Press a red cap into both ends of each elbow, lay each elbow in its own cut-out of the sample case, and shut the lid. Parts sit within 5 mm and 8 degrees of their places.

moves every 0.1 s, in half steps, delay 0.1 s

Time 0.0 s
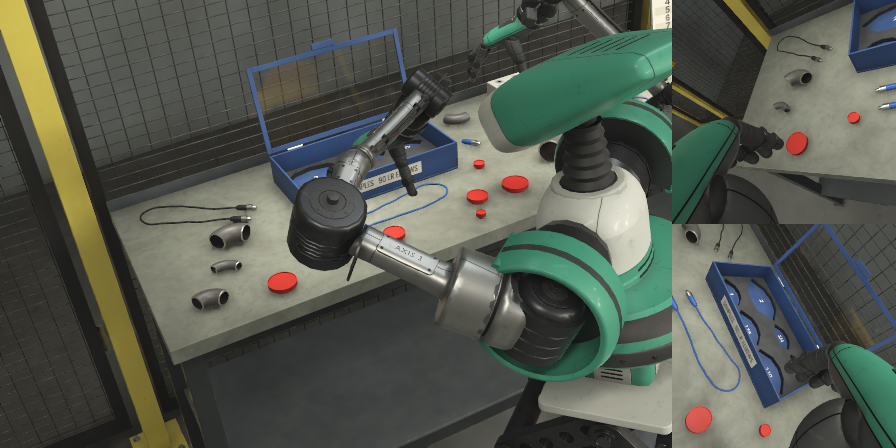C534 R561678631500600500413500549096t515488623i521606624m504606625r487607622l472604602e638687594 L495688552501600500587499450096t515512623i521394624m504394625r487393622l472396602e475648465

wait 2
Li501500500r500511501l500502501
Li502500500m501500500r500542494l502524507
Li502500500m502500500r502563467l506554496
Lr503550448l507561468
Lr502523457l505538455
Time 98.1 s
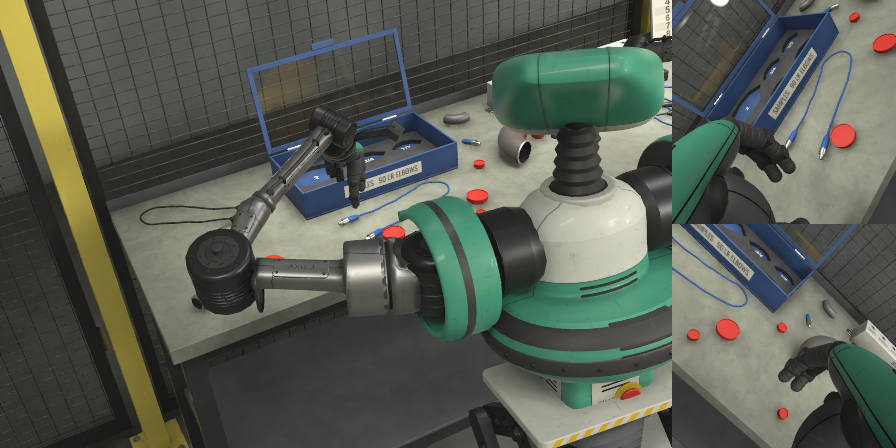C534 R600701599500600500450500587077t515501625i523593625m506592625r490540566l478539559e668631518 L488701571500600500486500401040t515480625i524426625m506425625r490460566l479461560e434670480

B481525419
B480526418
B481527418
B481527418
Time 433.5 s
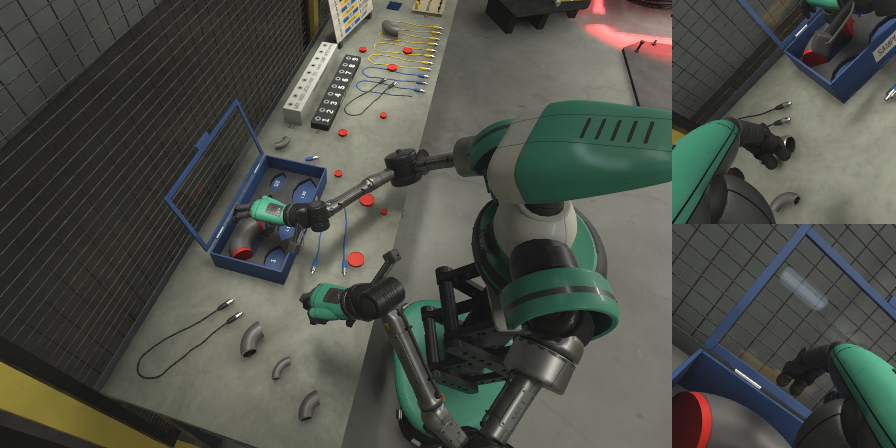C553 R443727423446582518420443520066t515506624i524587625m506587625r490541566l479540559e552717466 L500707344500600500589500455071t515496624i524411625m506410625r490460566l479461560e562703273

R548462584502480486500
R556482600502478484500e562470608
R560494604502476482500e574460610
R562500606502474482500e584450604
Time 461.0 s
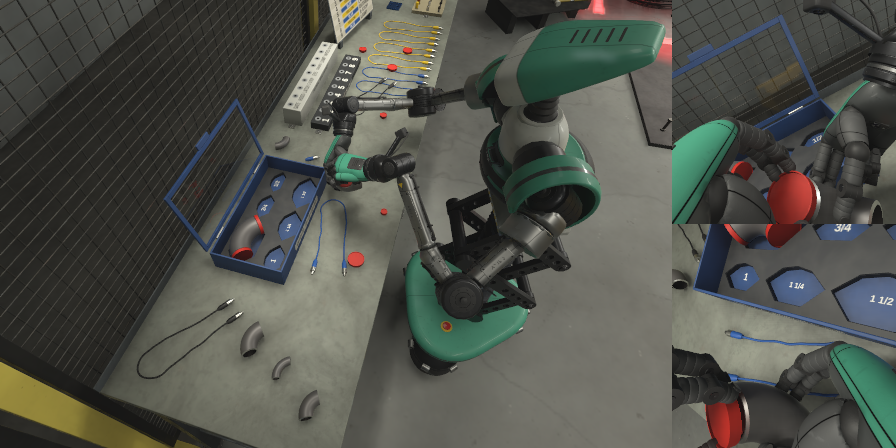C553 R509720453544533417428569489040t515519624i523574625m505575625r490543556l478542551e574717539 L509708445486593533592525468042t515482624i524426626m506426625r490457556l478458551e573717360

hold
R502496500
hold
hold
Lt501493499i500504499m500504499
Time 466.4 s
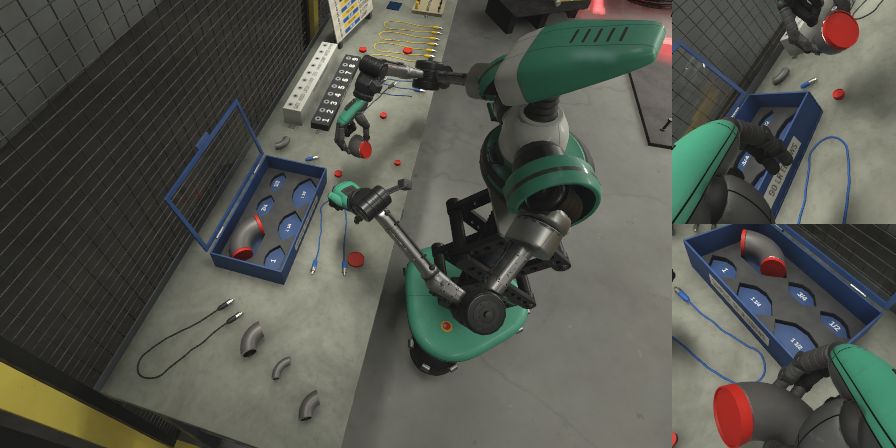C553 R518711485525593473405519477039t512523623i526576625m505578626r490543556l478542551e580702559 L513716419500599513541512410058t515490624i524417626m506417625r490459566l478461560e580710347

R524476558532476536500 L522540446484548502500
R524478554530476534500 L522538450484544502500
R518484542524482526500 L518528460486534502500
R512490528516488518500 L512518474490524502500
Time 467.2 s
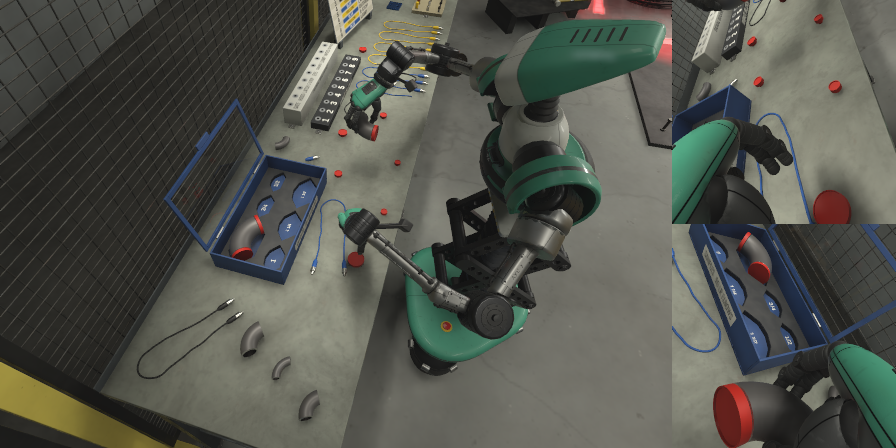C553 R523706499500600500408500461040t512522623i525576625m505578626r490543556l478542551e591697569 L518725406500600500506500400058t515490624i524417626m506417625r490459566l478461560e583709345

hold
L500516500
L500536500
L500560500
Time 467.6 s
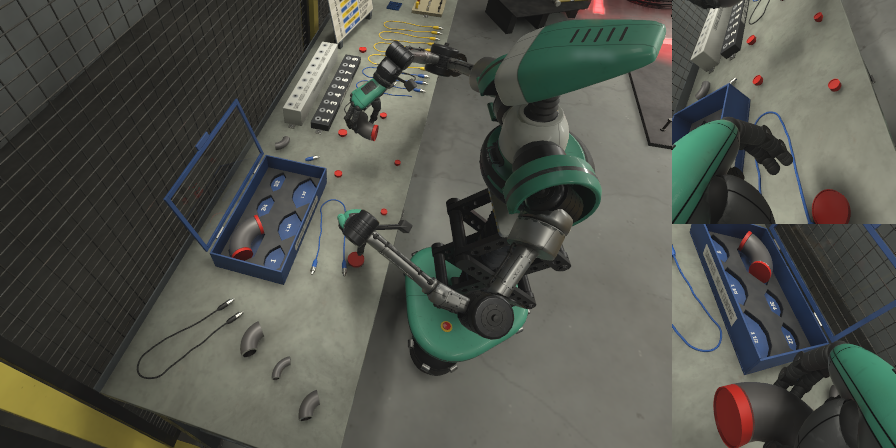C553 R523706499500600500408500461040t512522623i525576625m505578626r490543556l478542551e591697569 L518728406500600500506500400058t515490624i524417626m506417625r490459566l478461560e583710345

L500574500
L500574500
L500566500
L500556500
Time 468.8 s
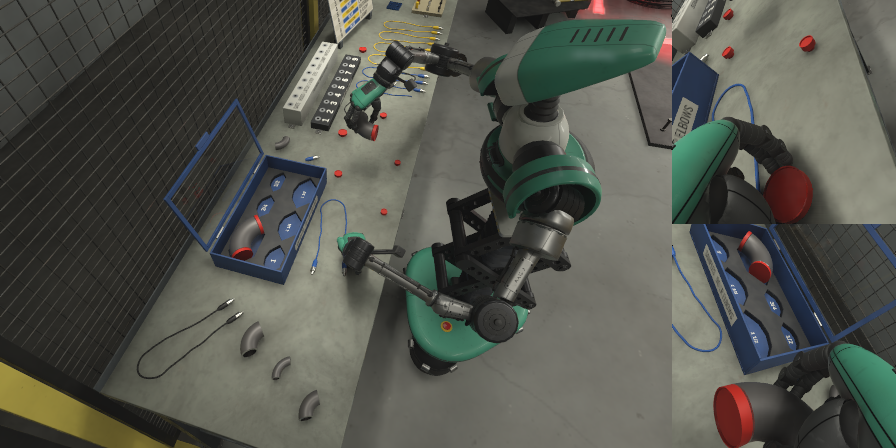C553 R523706499500600500408500461040t512522623i525576625m505578626r490543556l478542551e591697569 L517752406500600501506501400058t515490624i524417625m506417625r490459566l478461560e589717346

R500498496506496504500 L500496500t500495500i500505500m500505500
R498498494512492504500 L500490500
R496500488522486508500 Lt500495500i500505500m500505500
R494502486532480512500 Lt500496500i500505500m500505500
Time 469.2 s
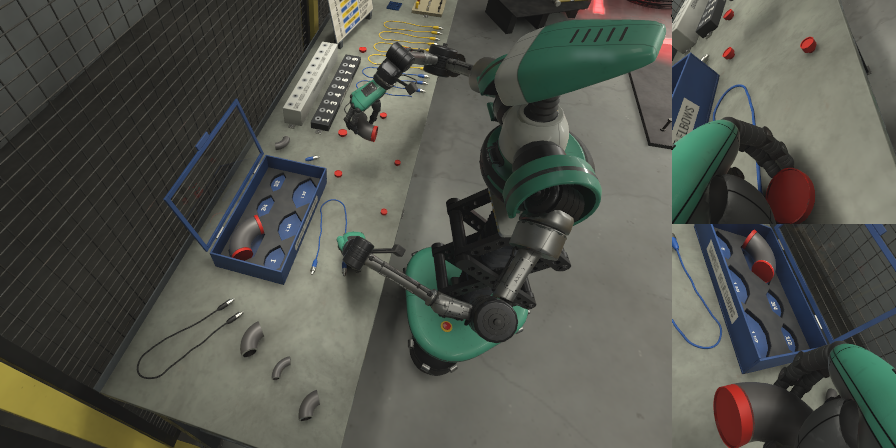C553 R522707498498600506409501458040t512522623i525576625m505578626r490543556l478542551e589697568 L517751406500600500506500400049t515485624i524421625m506421625r490459566l478461560e589717346

R494504482536476514500 L502498498500502500500t500496500i500505500m500505500
R494504484538478514500 Lt500501500i500505500m500500501
R494506484538478514500 Li500502500m500499500
R494506484536476514500 Lt501494499m500503499
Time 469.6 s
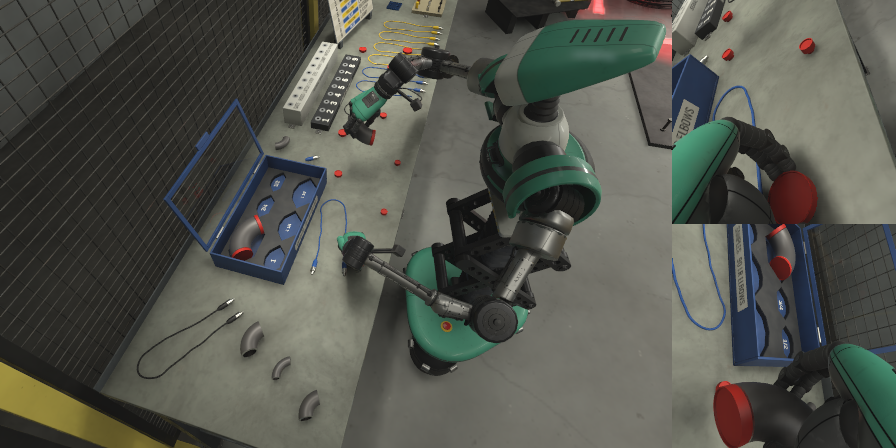C553 R520708496484592535418507443040t512523623i525576625m505578626r490543556l478542551e581696562 L517751406500600500505500400045t515485625i524426626m506424626r490459566l478461560e588717346

R494506484536476514500 Lt501487498i499504499m500506498r500500497l501499498
R494506484536476514500 L500496500t501483497i499506498m500508498
R494506484538476514500i498480496 L500488500t501485498i499507499r500500497l501499497
R496506484538478514500 L500474500i499508499m500508498r500500497
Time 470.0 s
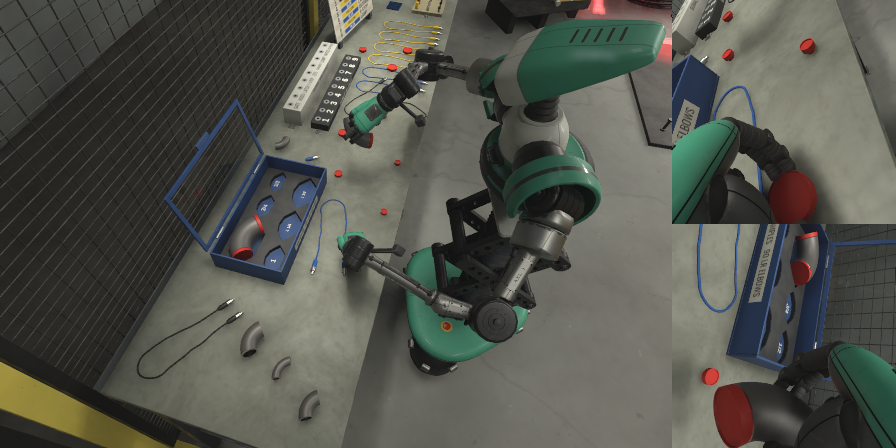C553 R518710494470580552427516433039t512523623i525576625m505578626r490543556l478542551e578695559 L517750406500600500505500400042t515482624i524426625m506425625r490459563l479460558e588717346

R496508486536478514500 L502454502l500500498
R496508486536476514500 L502436504500498500500r500500497l500500498
R494508488536476514500 L500424512500496500500
R494510486536476514500 L496418526500494500500r500499497l500499498
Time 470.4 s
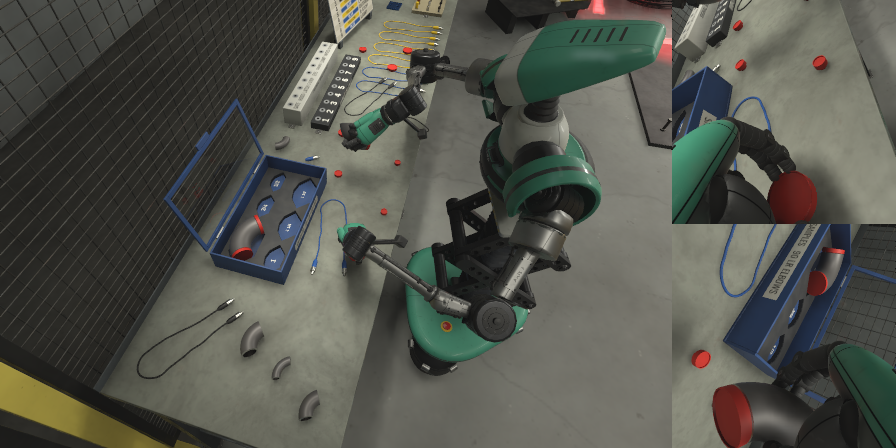C553 R516711491453560565437529428039t512523623i526576626m506578626r490543556l478542551e574694556 L517740406500600500506500400042t515483624i524427625m507426625r490460560l479460555e587714345

R494510484536476514500 L494416546500490502500
R494510484536476514500e488490490 L490416564500484504500r500499498l500499498
R494510482536478514500 L490416576502482504500
R494508476536478514500 L490414582502480504500r499499498l500499498
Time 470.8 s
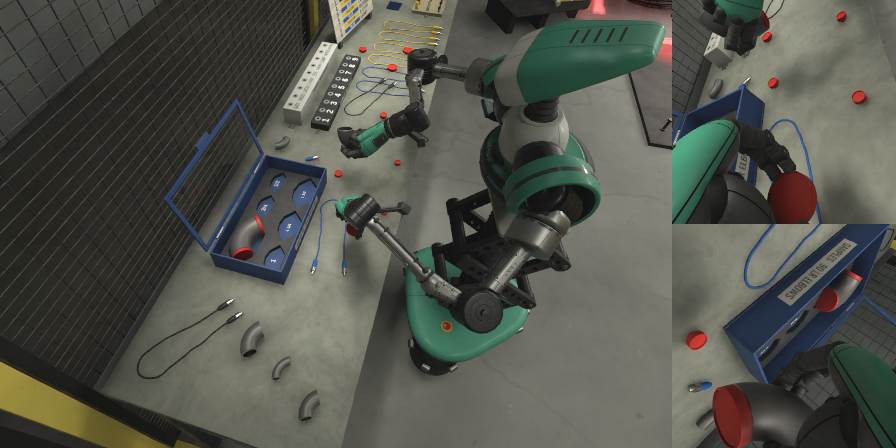C553 R513713488435532568447545428039t512523623i526576626m506578626r490543556l478542551e571693553 L515720419498600500517501401042t515483624i524427625m507426625r490458557l478459552e576710351

R494508468536476514500 L488414582502480506500
R494510460536476514500 L488416582502480506500
R494510446536478514500 L490418582502480506500
R492508430532480512500 L490420580502480506500
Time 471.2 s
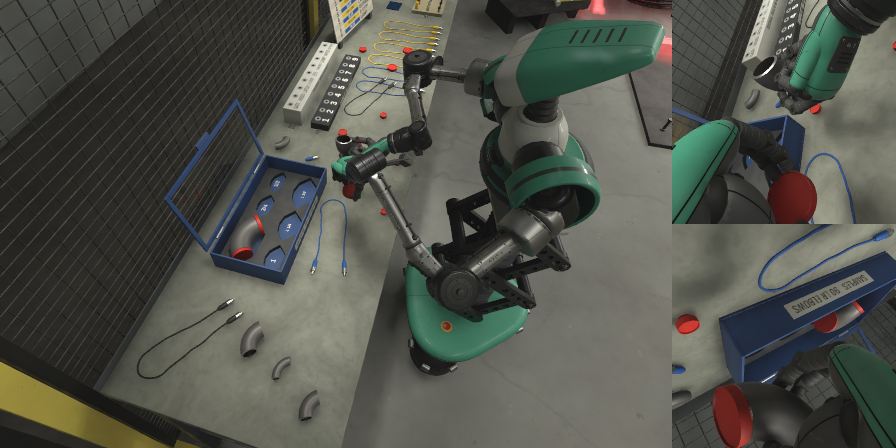C553 R511714480423510563453557433039t512523623i526576626m506578626r490543556l478542551e568692549 L513704435495600501529502404042t515483624i524427625m507426625r490458556l478458551e566706360

R494506416524484508500 L488438576502480504500
R496502410514490506500e464498418 L488462566502484504500
R498500426506494502500 L492488544502488504500
R500498450502498500500 L496504524
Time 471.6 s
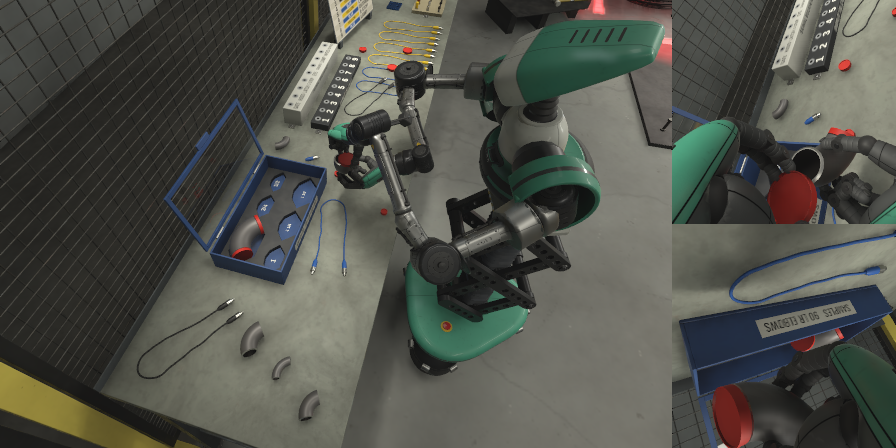C553 R508715461417496555456565438039t512523623i526576626m506578626r490543556l478542551e559693530 L510693451492600500543504410042t515483624i524427625m507426625r490458556l478458551e557697373

R502498476 L500508510500498502500
hold
hold
Rt506537486i496480495
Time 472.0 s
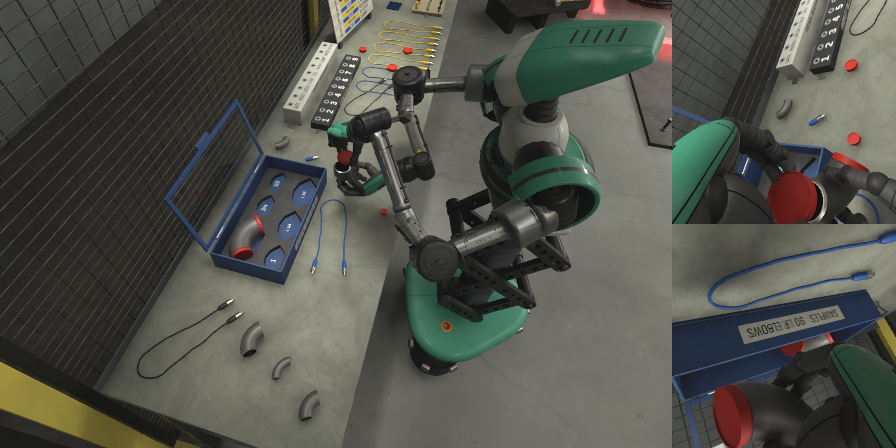C553 R509715458417496556456565439039t512523623i526576626m506578626r490543556l478542551e558693527 L510694452491600500543504410042t515483624i524427625m507426625r490458556l478458551e557698374

L500500500
L498506500502500500500
L496514502
L492522504502500498500
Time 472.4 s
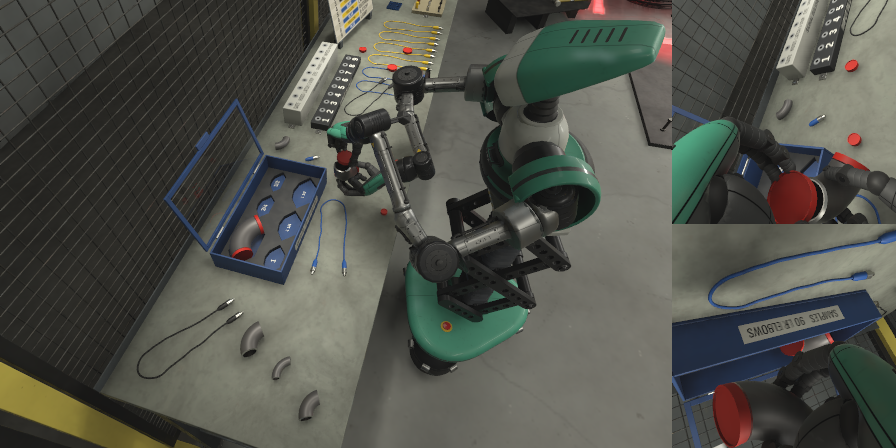C553 R509715458417496555456565438039t513523623i526576626m506578626r490543556l478542551e558693527 L509695452491600501543505410042t515483624i524427625m507426625r490458556l478458551e557698373

L490526506504500498500
L492524504
L496518500
L500512500
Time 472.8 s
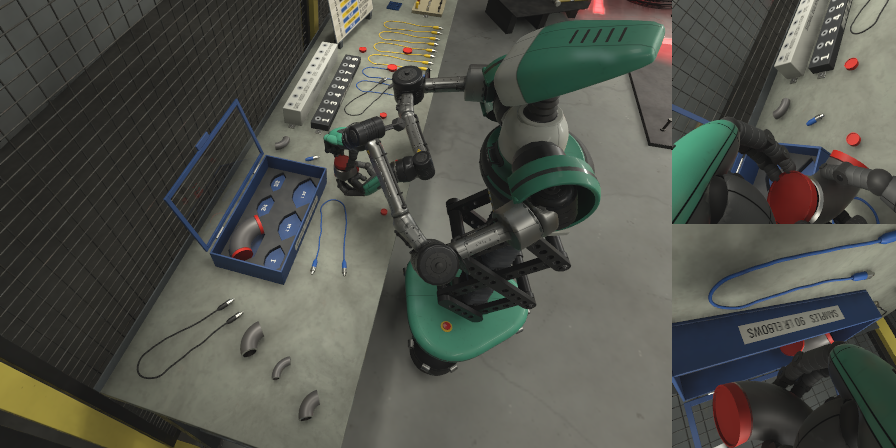C553 R508715458417496555456565438039t513523623i526576626m506578626r490543556l478542551e558693527 L507700453492600503543506410042t515483624i524427625m507426625r490458556l478458551e558701373

L502510502t500485498i500507499r500499500
L500508500
L500506500
hold
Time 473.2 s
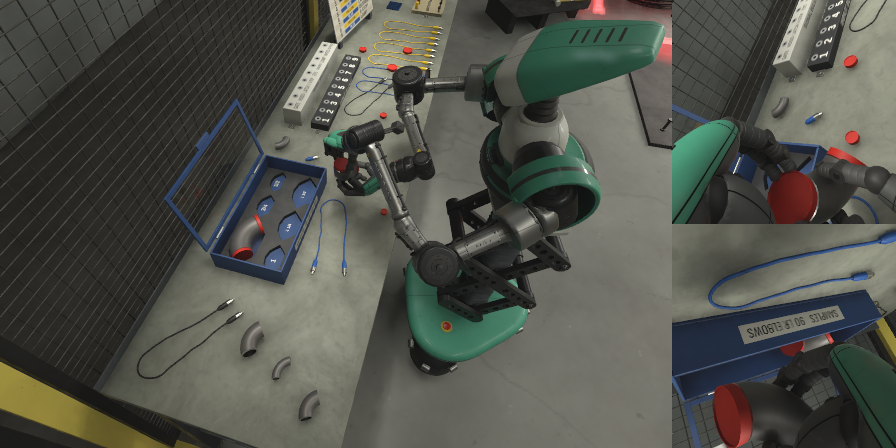C553 R509715458417496555456566438039t513523623i526576626m506578626r490543556l478542551e558693527 L507702453492600503543506410042t515483624i524427626m507426625r490457556l478458551e558703373

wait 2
Lt501476494i498511497m499511497
L500502500t502467490i498516496m499515495
L500508500t503467490m499516495
L500516500t503467490i498517496m499517495
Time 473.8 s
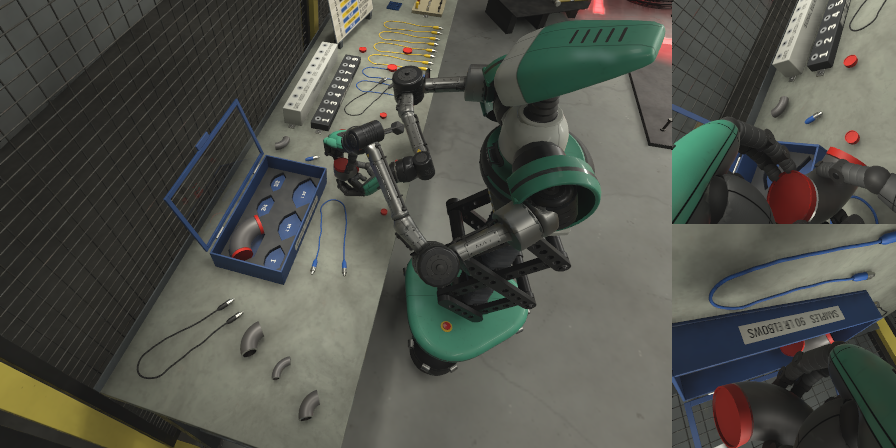C553 R509715458417496555456566439039t513523623i526576626m506578626r490543556l478542551e558693527 L507702453492600503543506410040t514482624i524427625m506425625r490457556l478458551e558703373

L500530500
Rt504535486i496478495 L498540500
Rt505533487i494476494m499475492 L498542500
L500538500
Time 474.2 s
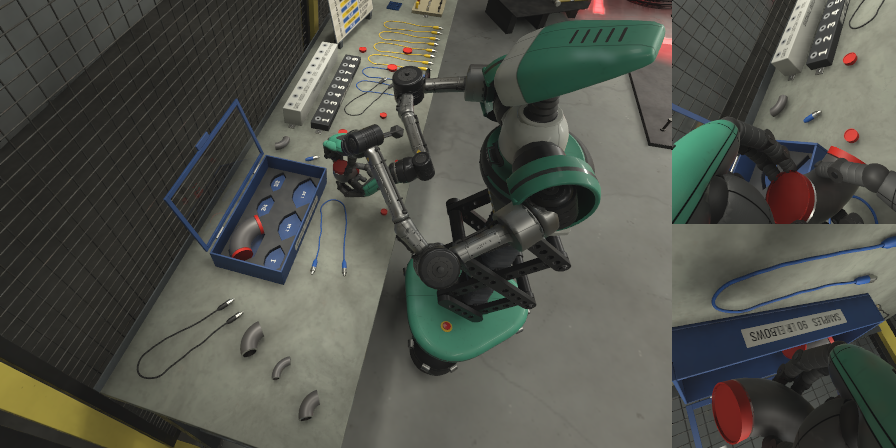C553 R509716458417497555457566439039t514526623i528580626m507581626r490543556l478542551e558693527 L507706454492600504543507410040t513481624i524428625m506426625r490457556l478458551e559705372

L500532500
L500526498
L502516498e504500494
L502504498
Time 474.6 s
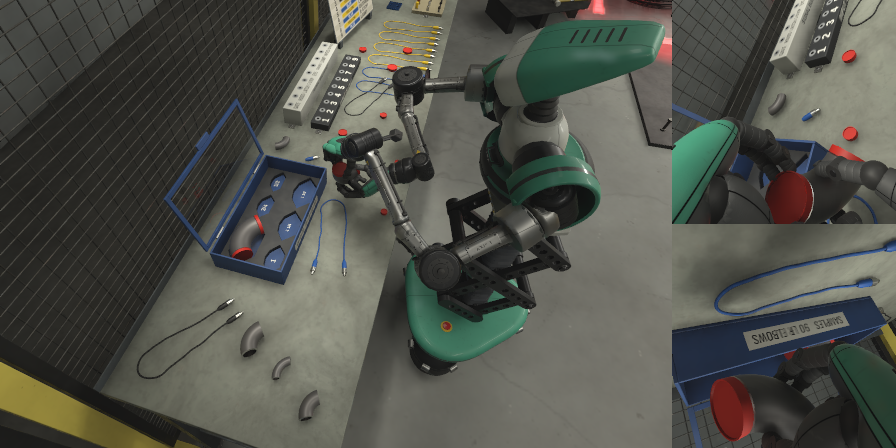C553 R509717458417497555458567439039t516528623i528582626m507583626r490543556l478542551e558693527 L507707454491600504543507410040t512482624i524428625m505426625r490457556l478458551e560705372

L504486498
L504474500
L504472500
Ri496474495m500476493 L504474498
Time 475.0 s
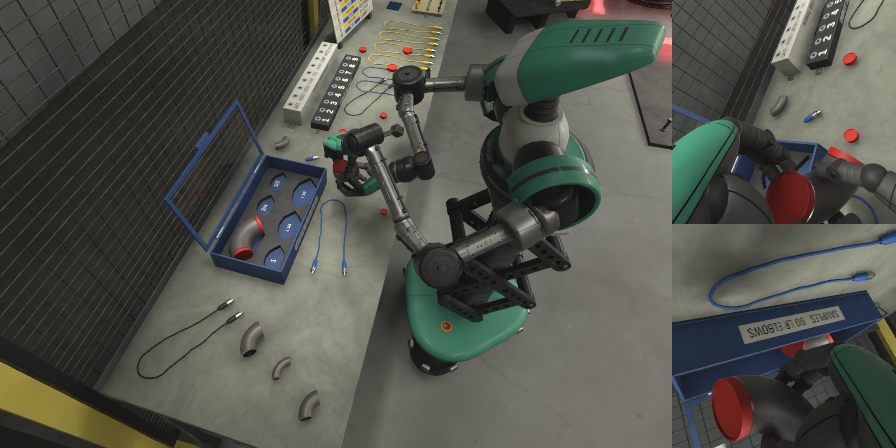C553 R508714458417496555456566439039t515526623i526581626m505580626r490543556l478542551e558693527 L507704453492600503543506410040t513482624i524428625m505425625r490457556l478458551e559703372

R502504502500500500500 L502480498
Rt505535487i497479496m501480494
hold
hold
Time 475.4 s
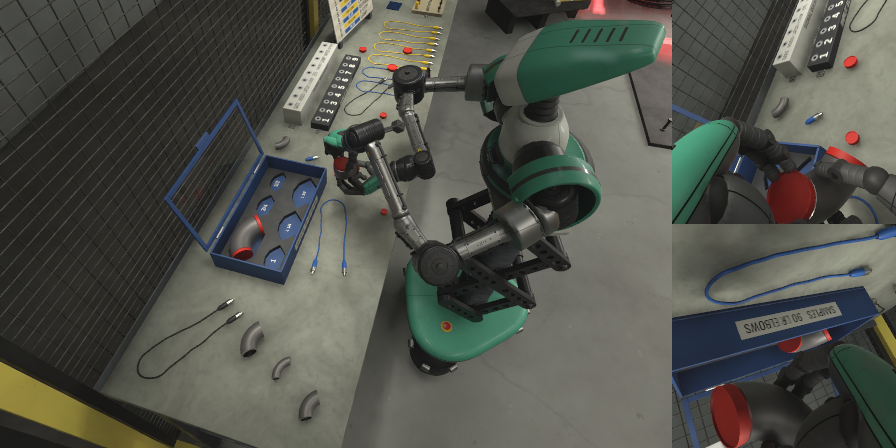C553 R508713458417495555455565438039t514522624i525577626m504577626r490543556l478542551e558692527 L507701453493600503543506410040t514481624i524427625m505425625r490457556l478458551e558702373

Lt500483497i499509499m500509498
Lt499500500i500501500m500501500
Rt505537486 Lt500501500i500499500m500499500
Lt500501500i500499500m500498500
Rt505538485m501481494 Lt500502500i500498500m500498500
R502500500 Lt500506500i500494500m500494500r500501502l500501501
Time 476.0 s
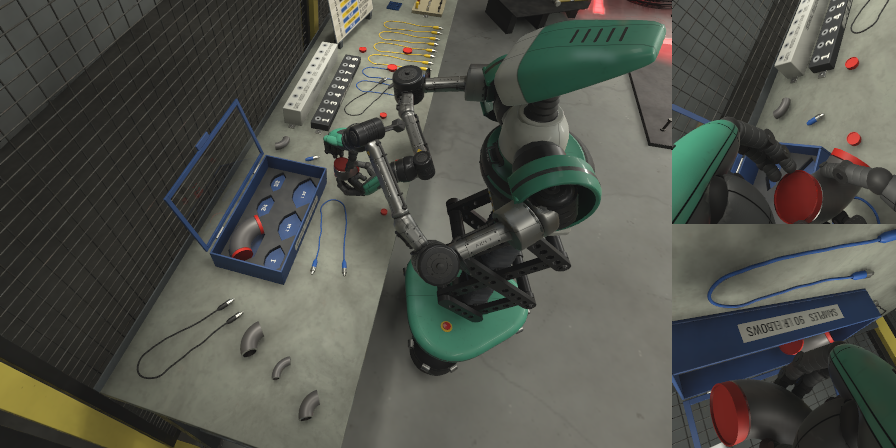C553 R508714458417496555456565438039t515523624i526577626m505577626r490543556l478542551e558693527 L507700453492600503543506410043t514482624i524426626m505424626r490457556l478458551e558701373

Lt501508500i500491500m501492500r500501504l501502505
Lt501506500m501495500r500503505l500501503
Lr500501506l501501505
Ll501501504
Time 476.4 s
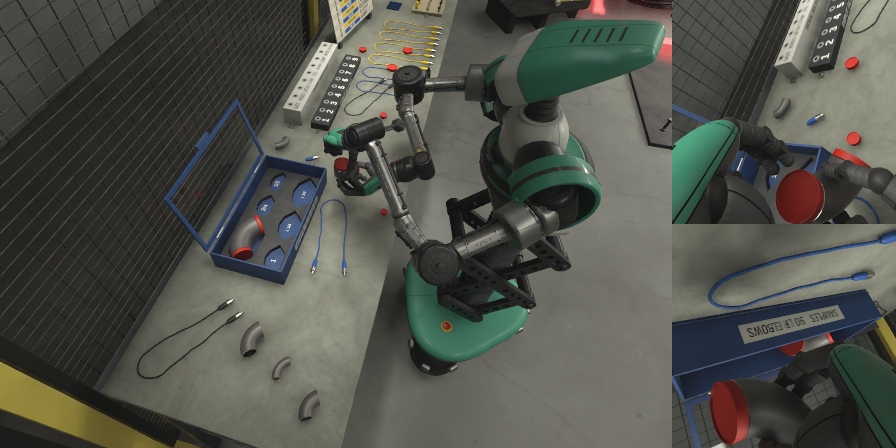C553 R509715458417496555456565438039t516523624i526578626m505577626r490543556l478542551e558693527 L507700453492600503543506410058t515490624i524417626m506416626r490459561l478460555e558701373

Rt502537485 L502498500r500499503
L502496500r500500502l500500502
L502490500t500499500i499500500l500500501
L502482498r500501501l500500501
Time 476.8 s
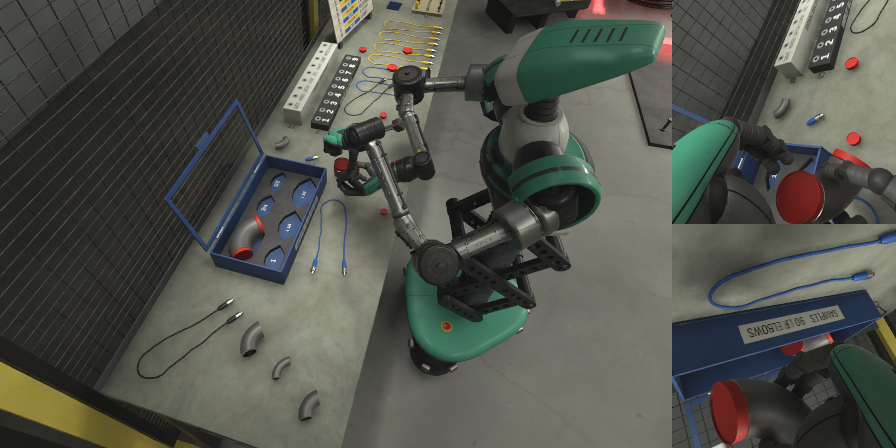C553 R509715458417496555456565438039t516523624i526578626m505577626r490543556l478542551e558693527 L507700453492600503543506410059t515491624i524416626m506417626r490459565l479461559e558701373

R498498500496502500500 L508476486500494498500
R494498502490508500500 L514474466500484498500r500500501
R486498502480518500500 L520486442500472496500
R480498500470528500500 L526508422500464496500
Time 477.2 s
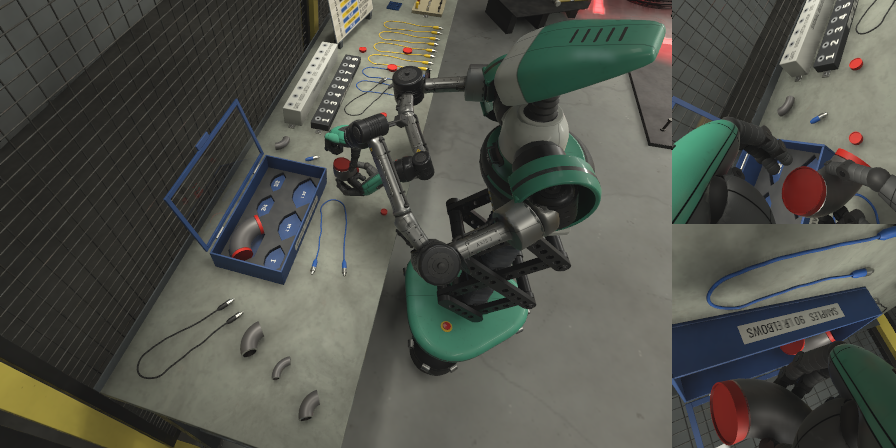C553 R508715459418498557455563437039t516523624i526578626m505577626r490543556l478542551e558693527 L509696450493600502548505413059t515490624i523416626m506417626r490460566l478461559e558699371

R474498500462532502500 L528526410500458494500
R472496504458534502500t501537485i497479495m501481495 L528532406500456494500
R472496506458536502500 L528532408500456494500
R472498506458536500500 L528532410500458494500
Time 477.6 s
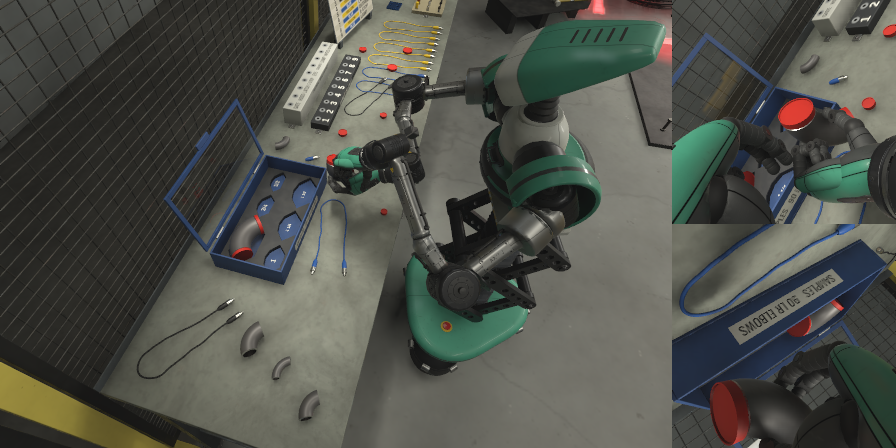C553 R503716460435518574438544435039t515523624i526578626m505578626r490543556l478542551e558699520 L515700429496600502575504434061t515490624i524410626m506417626r490460566l478461560e571703353

R468494508458536502500 L524534422498464494500i500507500
R472498506458534500500 L518522444498474496500i500502500
R470496508458534502500e500506482 L510512468498484496500
R470496510458536502500 L504504488
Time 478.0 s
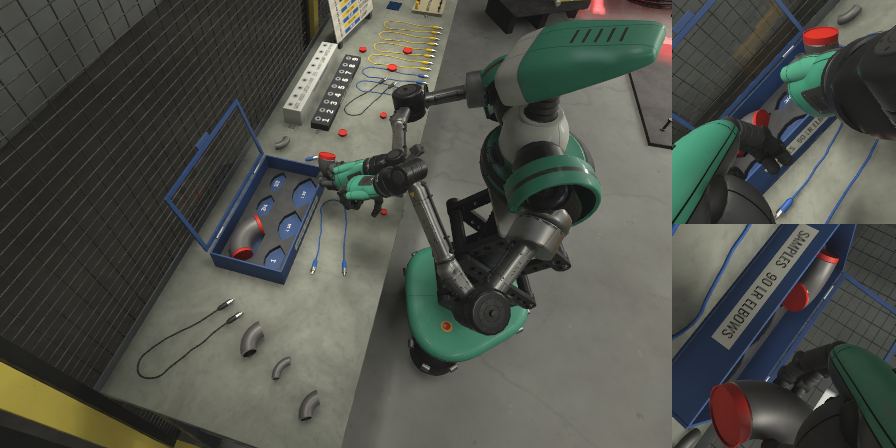C553 R497717462456541580421524444039t514523623i527577626m505578626r490543556l478542551e559702516 L519706415499600501588501453058t515490624i523417626m506417626r490460566l478461560e581704343

R470496510458536502500
R472498510458534500500
R472496510458534502500
R472496510460536502500
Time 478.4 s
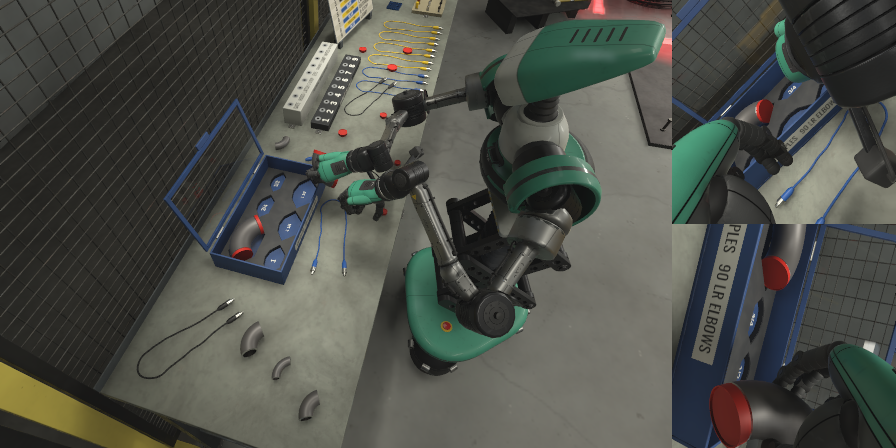C553 R491718464477565572408508462039t514523623i527577626m505578626r490543556l478542551e559704512 L519707414500600500589500454058t515490624i523417626m506417626r490460566l479461560e581704343

R472496512460536502500
R472498512458534502500
R472498514458534502500
R472496514458536502500
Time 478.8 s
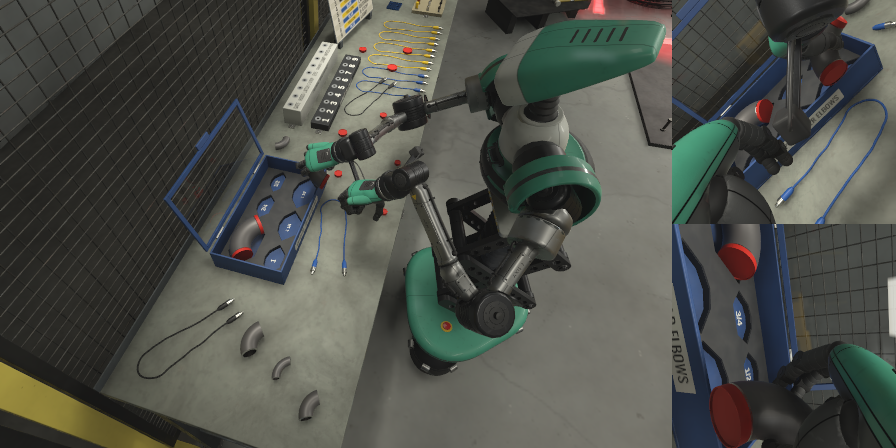C553 R486718465491583556401499484039t513523623i526577626m505578626r490543556l478542551e559705509 L519707414500600500589500454058t515490624i523417626m506417626r490460566l479461560e581704343

R474496512460536502500
R474498514460534502500
R474500514460534502500e500500502
R476500516460534500500t505537485
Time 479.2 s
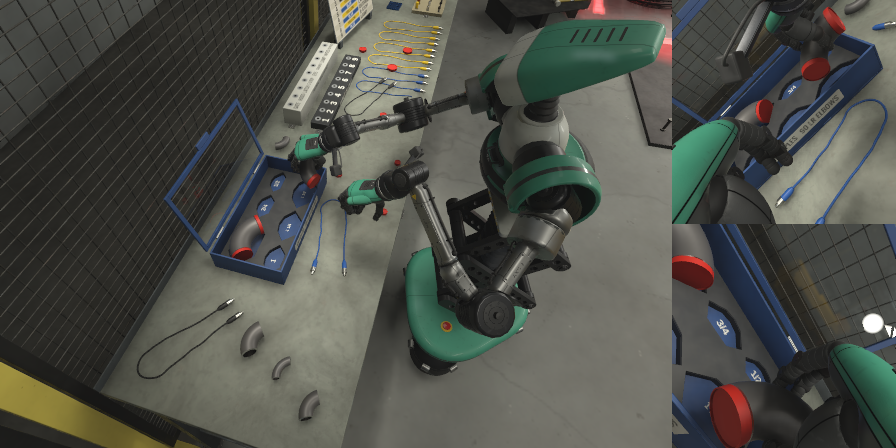C553 R481719467501596529401498511039t513523623i526577626m505578626r490543556l478542551e559706507 L519706414500600500589500454058t515490624i523417626m506417626r490460566l478461560e581704343

R480498514464530500500
R486498508474522502500
R492496504486512502500
hold
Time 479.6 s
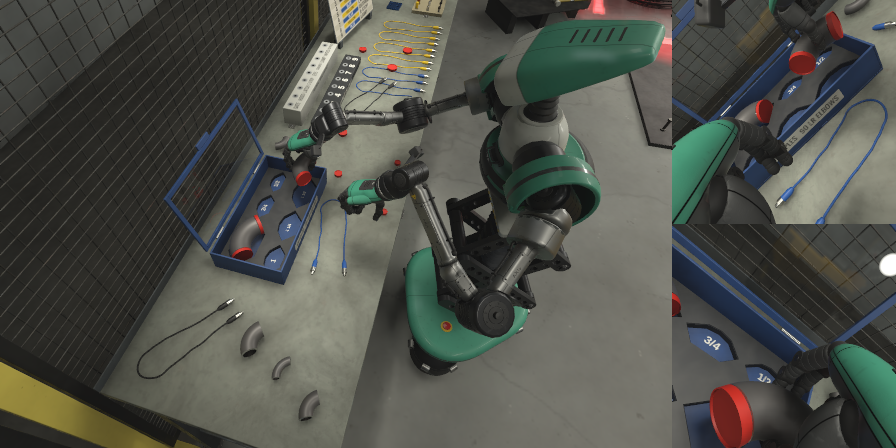C553 R476720469504600501406503534039t513523623i526577626m505578626r490543556l478542551e560706507 L519706414500600500589500454058t515490624i523417626m506417626r490460566l479461560e581704343

hold
Rt507537485
hold
R500504500500502500500
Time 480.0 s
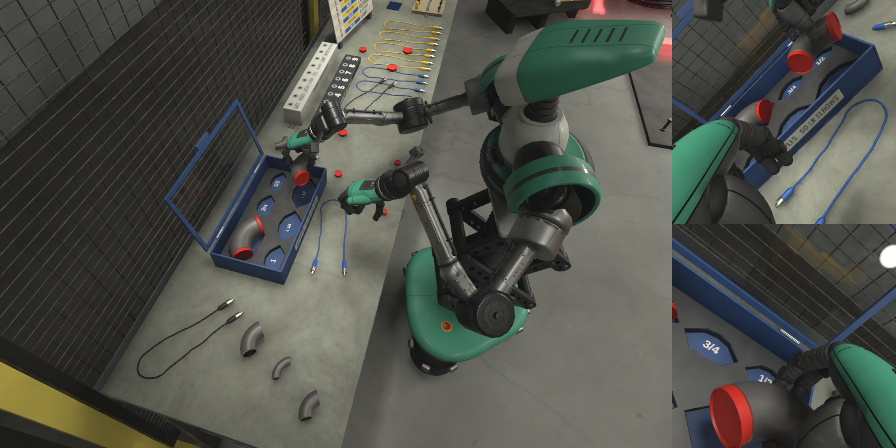C553 R476720469503600500406503534039t513523623i526577626m505578626r490543556l478542551e560706507 L519706414500600500589500454058t515490624i523417626m506417626r490460566l479461560e581704343

R500516502502504502500
R500534502504504502500
R498552504504506502500
R498562502502506500500
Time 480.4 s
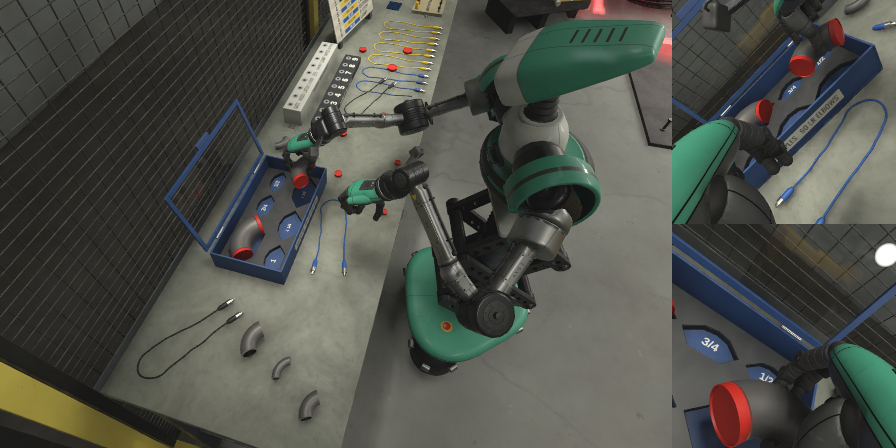C553 R475726469503600502407502537039t515523624i526577626m505578626r490543556l478542551e561709507 L519706414500600500589500454058t515490624i523417626m506417626r490460566l478461560e581704343

R500562502
R502552500
R502536500
R502518500
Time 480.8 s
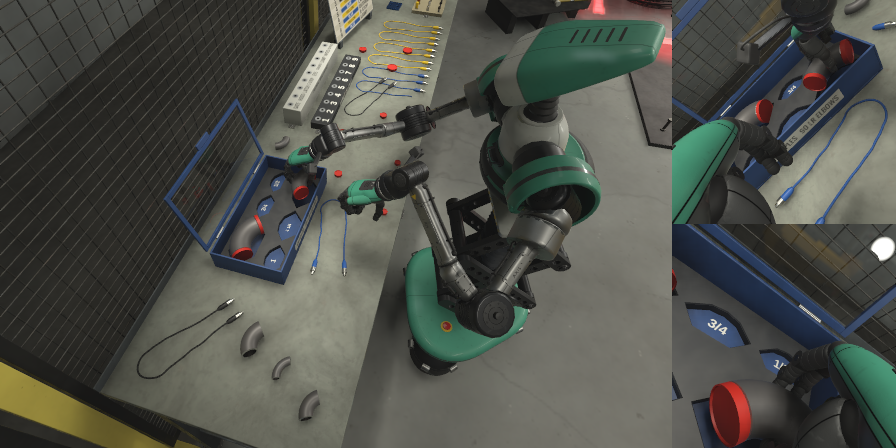C553 R475738470503600503408502539039t515523624i526577626m505578626r490543556l478542551e563713507 L519707414500600500589500454058t515490624i523417626m506417626r490460566l478461560e581704343

R502504500
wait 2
R500496500
R500498500
R500502500
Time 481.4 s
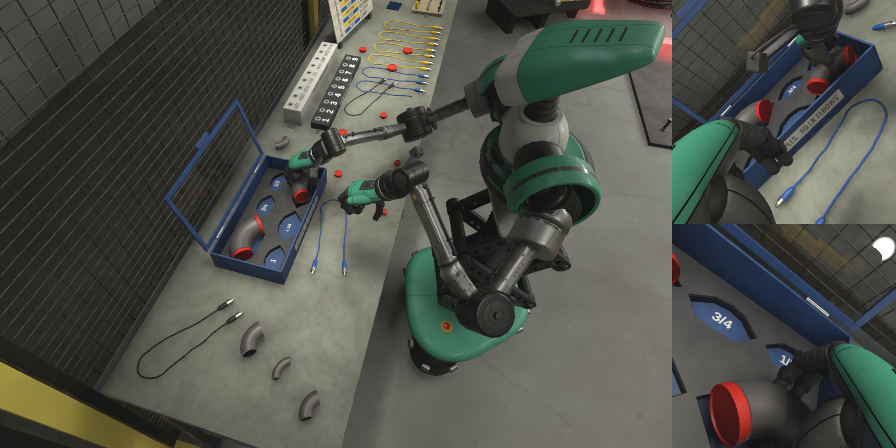C553 R475741470503600503408501539039t515523624i526577626m505578626r490543556l478542551e564715507 L519706414500600500589500454058t515490624i523417626m506417626r490460566l479461560e581704343

R500508500502496500500
R500516500502494500500
R502522502502494500500
R502518502
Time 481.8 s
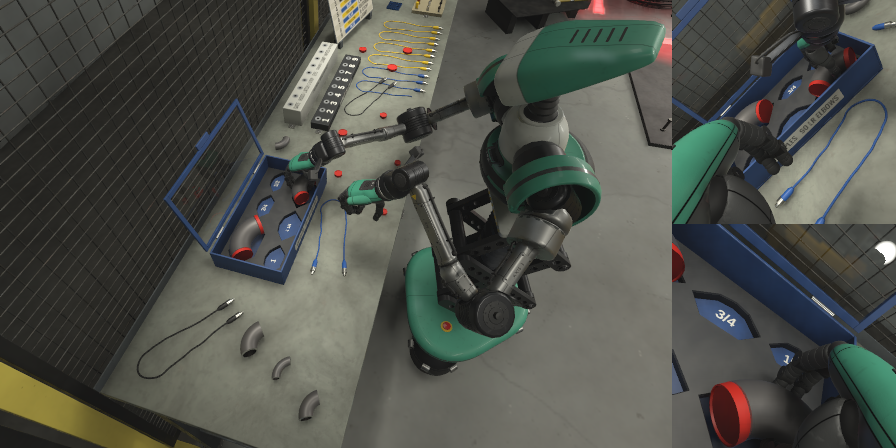C553 R475744470503600504407501536039t515523624i526577626m505578626r490543556l478542551e565716508 L519707414500600500589500454058t515490624i523417626m506417626r490460566l478461560e581704343

R500508500
hold
hold
hold
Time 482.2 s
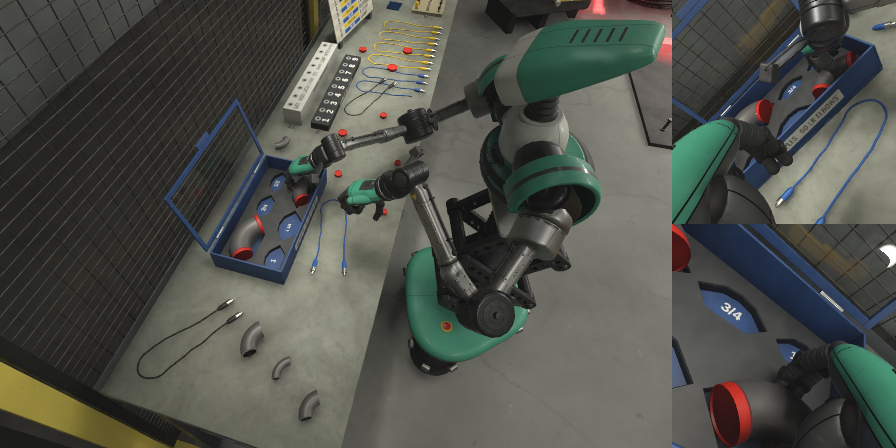C553 R475746470503600504406501535039t515523624i526577626m505578626r490543556l478542551e565717508 L519706414500600500589500454058t515490624i523417626m506417626r490460566l479461560e581704344

R502500500t502520495i498489499m500490498 L496502486500498500500t500497500m500502499
Rt501500500i500500501m500499500 L490504468500496500500t501487499i500506499m500507498r500500498l500500499
Rt500499500i500501500m500501500 L480508444500494500500t500496500i500501500m500502500r500501500l501500500
R500500500500500498500t500499500i500501500m500501500 L474514426500492500500t500486498i500508499m500507499r500500498l501500498
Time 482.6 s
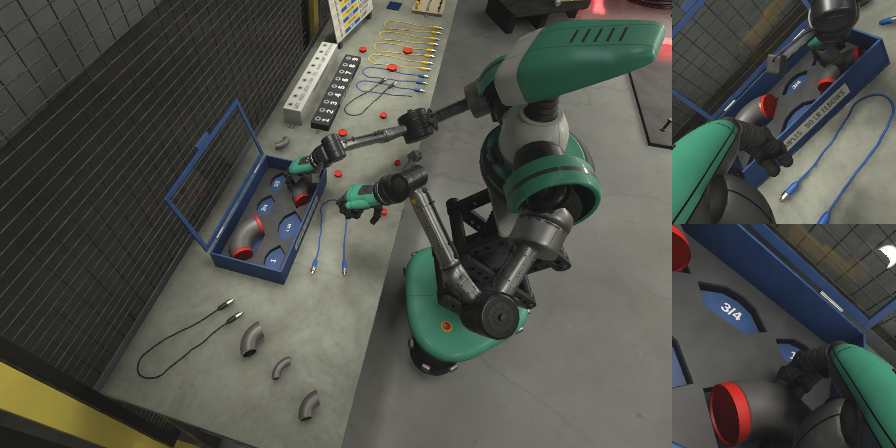C553 R475746470502600504406501535043t515521624i527579626m505579627r490543556l478542551e565717508 L517708408500600500590500457046t516482624i523420625m506421624r490460565l479461559e584703341

R500498500t500499500i500502500m500502500 L470516414500490500500t499506500i500499500m500498501r500500501l500500501
R500496500t500499500i500503500m500503500 L468516412500488500500
R500490500t500491500i499505499m501506499r500498503l500498503 L468514414500488500500
R500484500t500490500i498502499m501503499r500497504 L470514414500490500500
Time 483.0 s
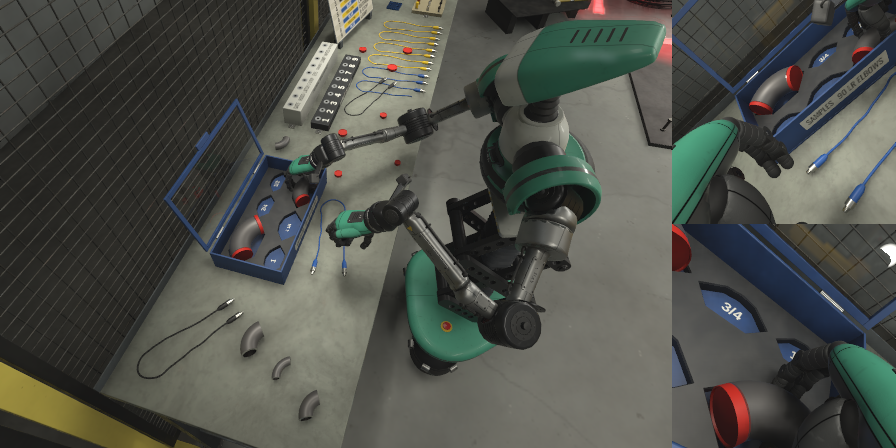C553 R475745470503600504406502535050t515518624i527582626m505583626r490543557l478542551e565716508 L510711389500600500593500464052t515486624i523420625m506420625r490460566l478461560e592701335

R500472498t500494500i498499499m501500499r500498507l501498506 L470514414500490502500e530480480
R500458498t500499500i498498500m500497500l501500504 L468516414500488502500
R500442500m500497500r500499503l501500502 L470516414500488500500
R504430504500498500500t500501500r500500502l500500502e486472508 L470514414498490500500
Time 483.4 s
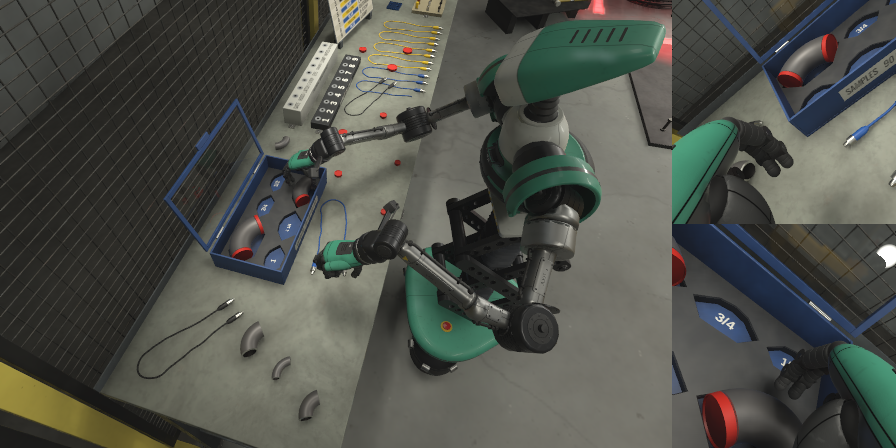C553 R475739470503600504406502535055t515512624i524581625m506582626r490541563l479540556e563714508 L504714373500600501596500471053t515487624i523420625m506419625r490460566l478461560e597698332

R518422512498492500500r500500502e488478526 L468514414498490500500
R534422524498484500500r500500502e494480556 L468514416500488500500
R558434538498474500500l500500501e504488592 L470516416500488500500
R578448550498464500500r500500501l500500501e522504606 L470514416498490502500
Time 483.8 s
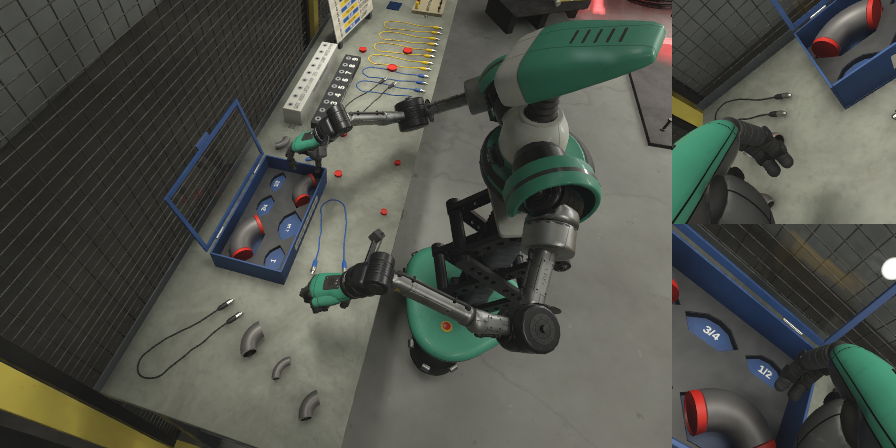C553 R482721474502600503403501524054t515512624i524581626m506581626r490540565l478540558e562709519 L496718352501600501598499479053t515487624i523420625m506419625r490460566l478461560e597698332

R592462558498458498500e538522602 L470514416498490502500
R596466560498458498500e548524594 L470514416498488500500
R596470560498458498500l501499501 L470516418498488500500
R596468562496456498500 L470514422498490502500
